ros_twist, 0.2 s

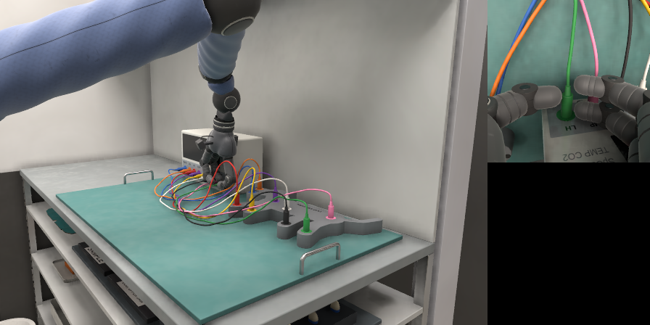R 836 -225 936, 9 22 -97, 27 93 23, 12, tips 0 -19 159, 15 14 159, -15 17 159. Base. Camera -10 -1005 1230, 76 61 -19, 63 -78 0

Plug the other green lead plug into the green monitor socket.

twist: {linear: {x: 0.000, y: 0.000, z: 0.000}, angular: {x: 0.00, y: 0.00, z: 0.00}}
gripper: {position: 0.023}
thumb: {thumb_x: 0.000, thumb_y: -0.005, thumb_z: -0.002}
index: {index_x: 0.000, index_y: 0.002, index_z: 0.003}
middle: {middle_x: 0.000, middle_y: 0.000, middle_z: 0.000}
cmd_vel: {linear: {x: 0.000, y: 0.000}, angular: {z: 0.00}}
